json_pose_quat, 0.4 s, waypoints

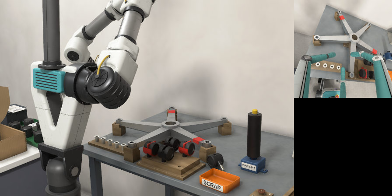R 418 91 226, 56 -21 -80, -35 -94 0, 55, tips 0 -33 200, 30 17 200, -30 17 200. Base. Camera -867 -1061 727, 76 59 -28, 60 -80 -4
{"arm": {"position": [0.418, 0.091, 0.226], "rotation": [0.058, 0.934, -0.166, 0.309], "gripper": 0.055, "thumb": [0.000, -0.033, 0.200], "index": [0.030, 0.017, 0.200], "middle": [-0.030, 0.017, 0.200]}, "base": [0.000, 0.000, 0.000]}

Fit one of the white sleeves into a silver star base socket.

{"arm": {"position": [0.413, 0.162, 0.140], "rotation": [0.026, 0.974, -0.170, 0.149], "gripper": 0.007, "thumb": [0.000, -0.006, 0.194], "index": [-0.001, 0.000, 0.192], "middle": [0.000, 0.000, 0.191]}}
